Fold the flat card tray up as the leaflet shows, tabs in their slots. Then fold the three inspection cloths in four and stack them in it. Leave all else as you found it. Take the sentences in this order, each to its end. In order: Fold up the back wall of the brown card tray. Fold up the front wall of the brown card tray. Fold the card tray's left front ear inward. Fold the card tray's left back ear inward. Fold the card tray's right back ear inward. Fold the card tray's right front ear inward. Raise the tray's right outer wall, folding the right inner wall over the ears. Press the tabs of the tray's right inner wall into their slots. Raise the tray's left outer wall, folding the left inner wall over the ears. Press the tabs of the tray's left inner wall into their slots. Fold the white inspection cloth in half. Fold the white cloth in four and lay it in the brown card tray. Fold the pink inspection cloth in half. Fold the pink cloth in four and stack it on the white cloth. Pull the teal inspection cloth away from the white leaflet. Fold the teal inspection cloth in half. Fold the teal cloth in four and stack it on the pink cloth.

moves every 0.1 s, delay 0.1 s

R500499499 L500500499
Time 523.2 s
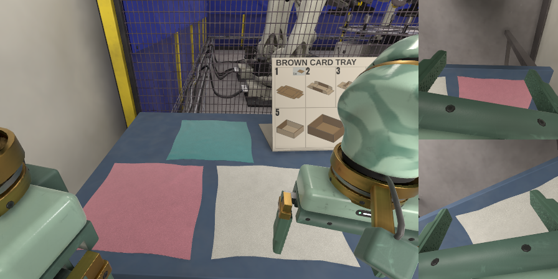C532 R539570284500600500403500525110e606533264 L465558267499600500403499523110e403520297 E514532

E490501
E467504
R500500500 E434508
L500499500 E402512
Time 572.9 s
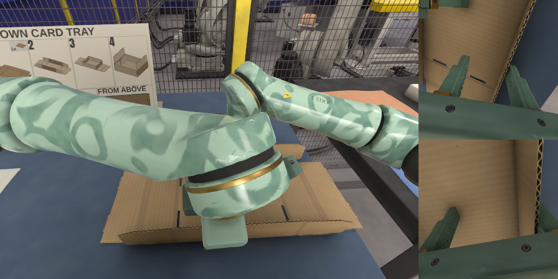C540 R517595326501600497490503599086e581552297 L502582295497594533510533406051e434532294 E497540

L495505516
L496507515
L497508513
L497509511
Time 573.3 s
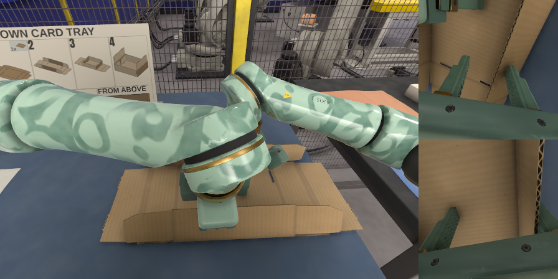C540 R517595326501600497490503599086e581552297 L500585301497594533510533406051e431533293 E497540

L498510509
L498510507
L498508505
L498507504
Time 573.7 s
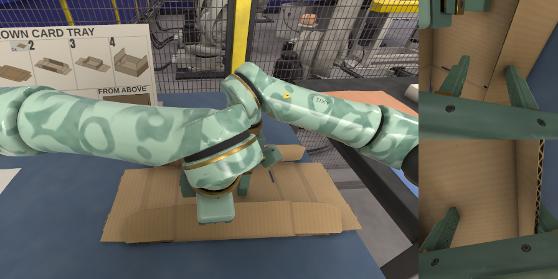C540 R517595326501600497490503599086e581552298 L500587304498594533510533406051e430535294 E497540

hold
hold
hold
hold
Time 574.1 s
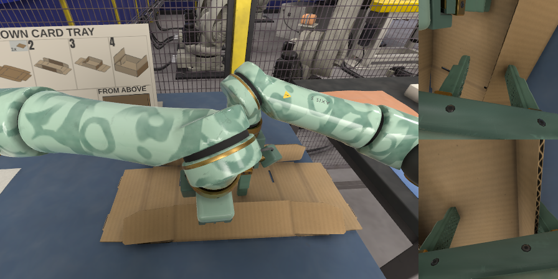C540 R516595326501600497490503599086e581552298 L500587304498594533510533406051e430536294 E497540

hold
hold
hold
hold
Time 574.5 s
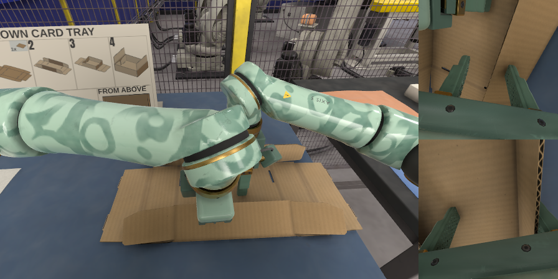C540 R516595326501600497490503599086e581552298 L500587304498594533510533406051e430536294 E497540

hold
hold
L499500499
L499496497
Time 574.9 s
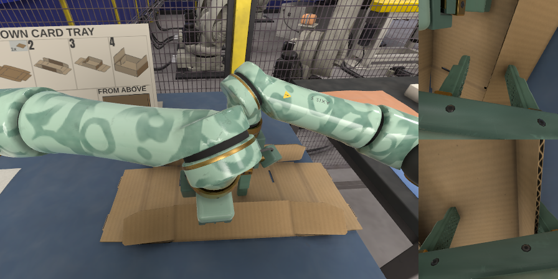C540 R516595326501600497490503599086e581552298 L500587304498594533510533406051e430536294 E497540

L499496497
hold
hold
hold
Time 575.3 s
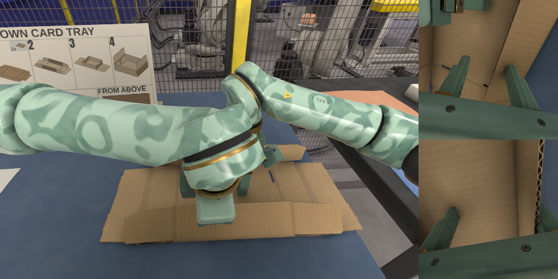C540 R517595325501600497490503599086e581552297 L500586303497594534510534406051e430534293 E497540

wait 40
L499495496500500501500
L499490492498500501500
L500490488496500500500
L501493485494499499500
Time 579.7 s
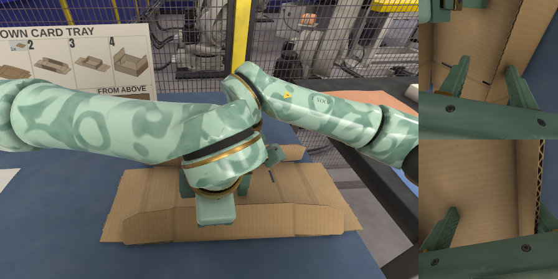C540 R517595325501600497490503599086e581552297 L500584301496595532509532406051e430533293 E497540

L502496483493499499500e501506501
L502499483492500499500
L502502483491500499500
R500501499 L501503482491500499500
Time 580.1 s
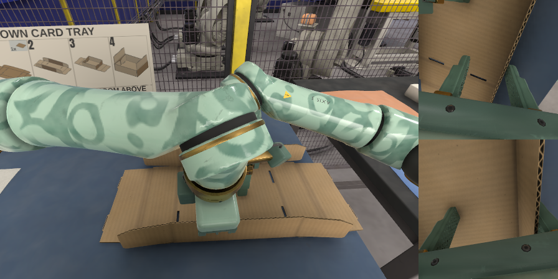C540 R517595325501600497490503599086e581552297 L500582295498598522510522403051e431534293 E497540

R500495501 L498497482491501497500
R500487505 L494489484491501495500
R501476511501500502500 L491486489493501495500
R503469515502500504500 L490487494495501495500
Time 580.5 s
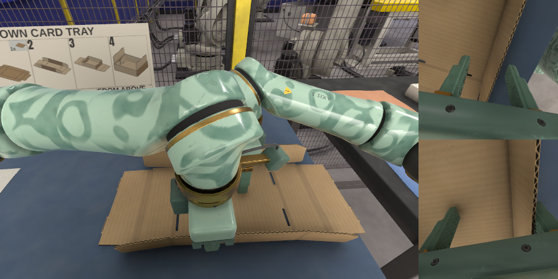C540 R516593326501600497490504599085e581550298 L499581287502600509510508401050e428538293 E497540

R507465512502500506500 L490487497496501495500
R510466505502500507500 L488488496496502496500
R512478492501501506500 L483493493497501496500
R514492481499501506500 L478499489499500496500
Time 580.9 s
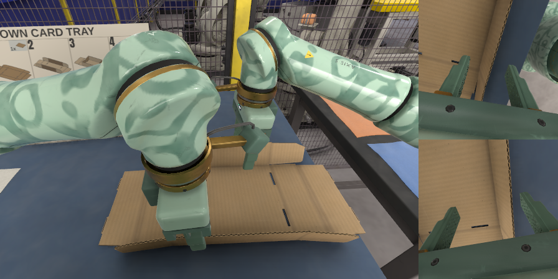C540 R519579331492600499489500599085e585543297 L495575285510600502508501400050e420539292 E497540

R514498477499501506500 L475501488500500497500
R514498476499501505500e524514488 L474500487500500497500e472511488
R515498475499501505500 L474500487500500497500
R514501477499501505500 L474501488500500497500
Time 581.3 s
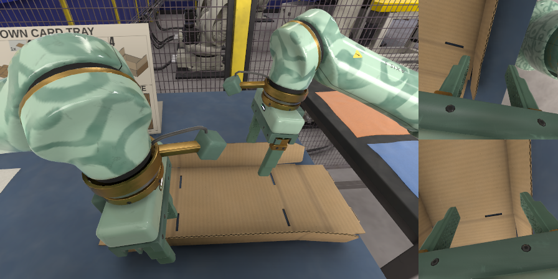C540 R526576322484599499491499600085e595547292 L484575280516599501508500400050e407543287 E497540

R509510484499500504500 L475501488500500497500
R504519491499500503500 L476500488500500497500
R502523495499500502500 L485500492
R502523496499500502500 L495500497
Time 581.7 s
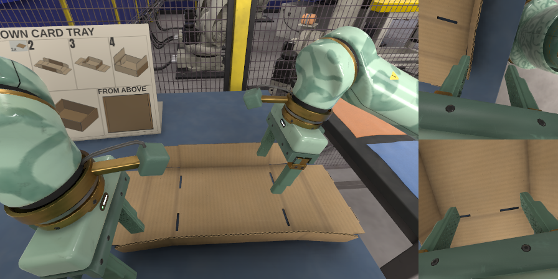C540 R530581315478597499492500600085e603553287 L473576275521598502508500400050e394547279 E497540

R503523496500500502500
R502522496500500502500
R501517497
R501512498
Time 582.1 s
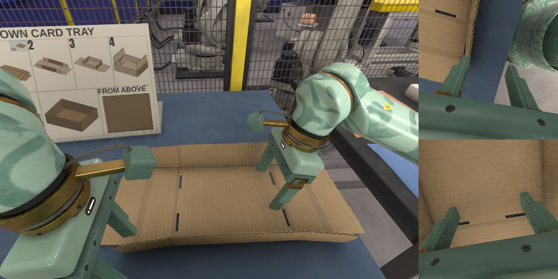C540 R531591314475597498492500600085e606560284 L471576275521598502508500400050e393547278 E497540

R500508499
R500505500
R500503500
hold
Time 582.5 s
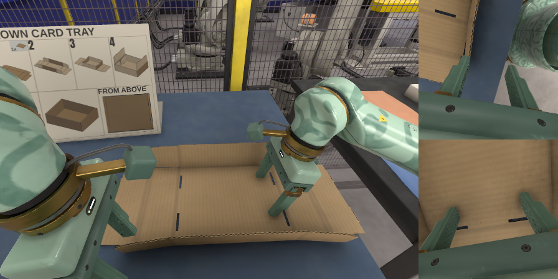C540 R531595314474597498492500600085e607562283 L471576275521598502508500400050e393547278 E497540

hold
hold
hold
L500499501
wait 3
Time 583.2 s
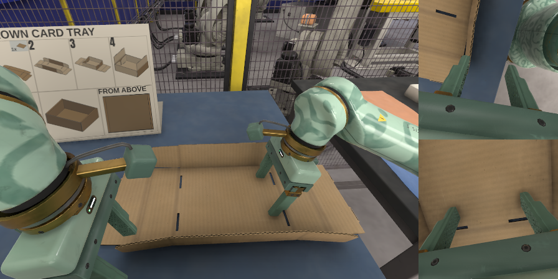C540 R531595314474597498492500600085e606562283 L471576275521598502508500400050e393547278 E497540

L500503499500501500460
L500507498500503500460
L500509498500503500460
L500509498500503500500
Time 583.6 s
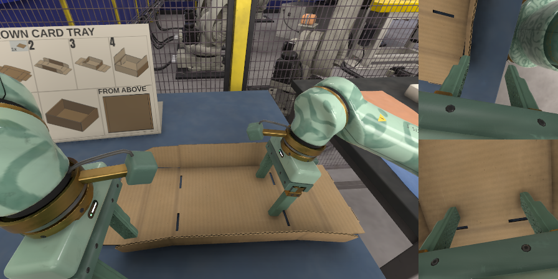C540 R531595314474597498492500600085e606562283 L471578275521598501506500400050e393548278 E497540

L500513498
L501519499500501500464
L501521500500500500500
L500520502
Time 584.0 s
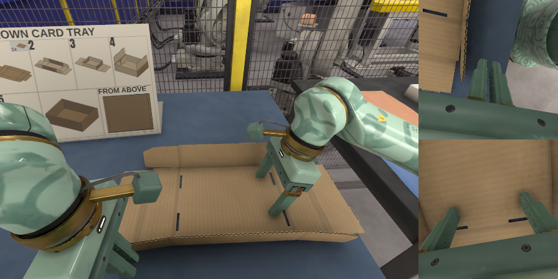C540 R531595314474597498492500600085e606562283 L472585274521598500503500400000e392551277 E497540

L498515509
L497509517
L496503520
L496500520
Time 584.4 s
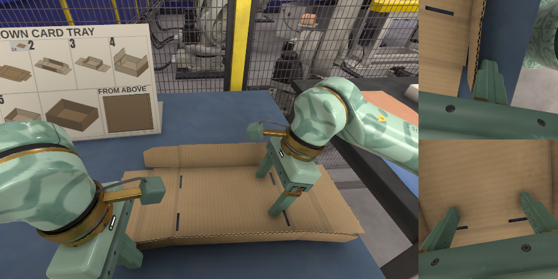C540 R531595314474597498492500600085e607562283 L471590279521598500503499400000e390555275 E497540

L498500521
L500500521
L504499520
L507499519
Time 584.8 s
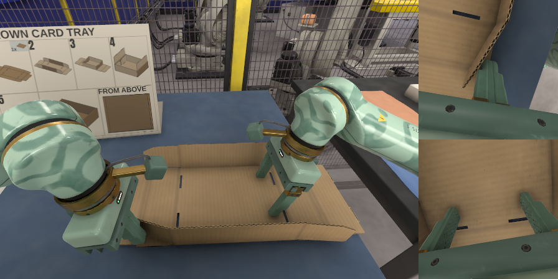C540 R531595314474597498492500600085e607562283 L470591288521598500503499400000e390554275 E497540

L510500518
L512500517
L514499515
L516499513
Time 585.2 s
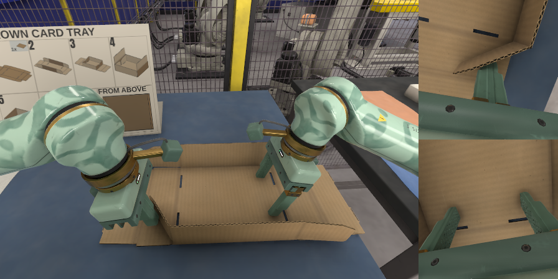C540 R531595314474597498492500600085e607562283 L475591296521598500503499400000e395553279 E497540

L518500510501500500500
L520500507e519503511
L521499503e519504510
L521499500
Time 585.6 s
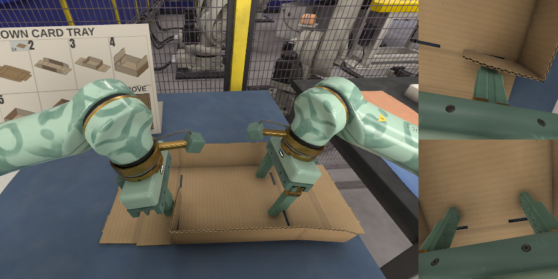C540 R531595314474597498492500600085e607562283 L483590300521598500503500400000e402553284 E497540

L520500498
L520500495
L519500492
L517499490
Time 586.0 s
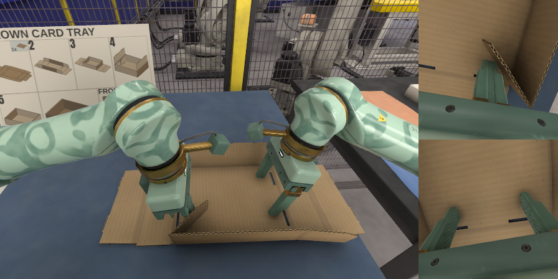C540 R531595314474597498492500600085e606562283 L492591299521598500503500400000e411553288 E497540

L510499493
hold
hold
L505500493
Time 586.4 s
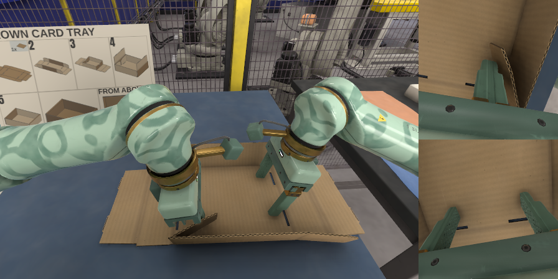C540 R531595314474597498492500600085e606562283 L495590296521598501503500400000e415554289 E497540

L509500487
L509500486
L507500488
L504500492
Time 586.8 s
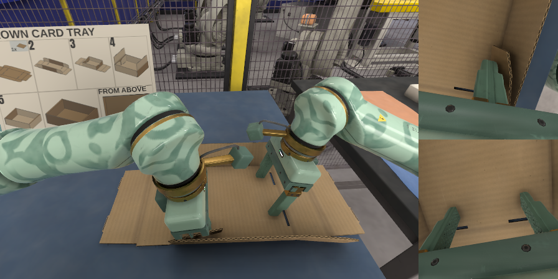C540 R531595314474597498492500600085e606562283 L498591292521598501503500400000e417554290 E497540

L501500497
L495500507
L489500517
L482500520
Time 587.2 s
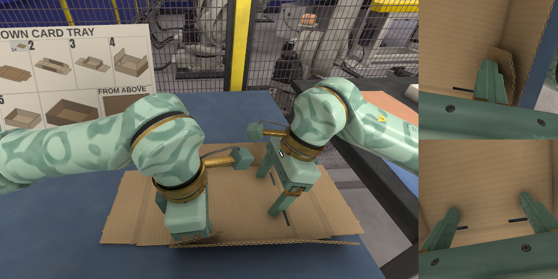C540 R531595314474597498492500600085e606562283 L497591293521598501503500400000e417554290 E497540

L478500517
L474499512
L471499508
L468499508e473501486
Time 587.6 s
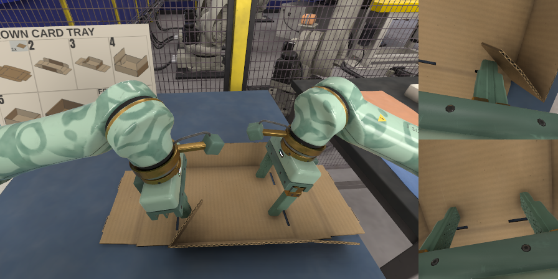C540 R531595314474597498492500600085e606562283 L487590299521598501503500400000e408553287 E497540

L465500511
L461499520
L460498529
L462497535
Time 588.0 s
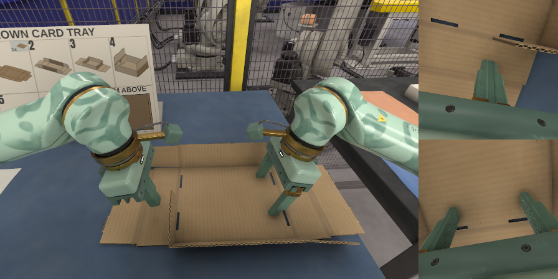C540 R531595314474597498492500600085e607562283 L471590307521598500503500400000e396552280 E497540

L466498534
L479499521
L493499507
hold
